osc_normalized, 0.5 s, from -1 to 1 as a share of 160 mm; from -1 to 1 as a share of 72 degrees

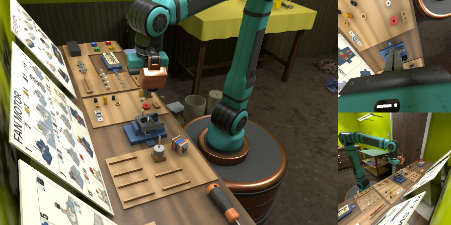R 572 85 110, 0 0 -100, -94 34 0, 2. Camera 964 728 565, -49 -66 -57, -82 56 7

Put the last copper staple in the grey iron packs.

[0.209, 0.152, -0.132, -0.003, 0.001, -0.045, 1.00]
